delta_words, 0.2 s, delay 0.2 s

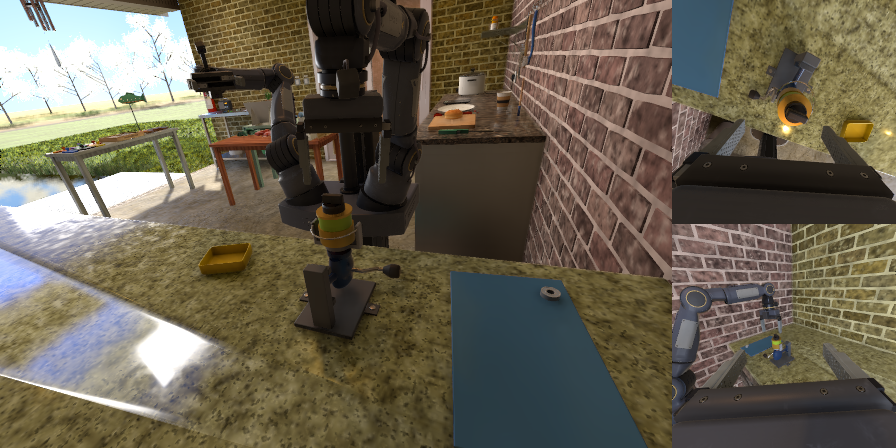R -309 -7 879, 47 9 -88, -88 -4 -48, 110. L -4 151 477, -8 99 6, -100 -8 4, 110. Base. Camera 385, -5 45 89, 99 11 0

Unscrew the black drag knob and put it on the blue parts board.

R right 0 tipaway 0 L left 24 near 11 tipnear 4 cw 8 tipright 4 B500500500
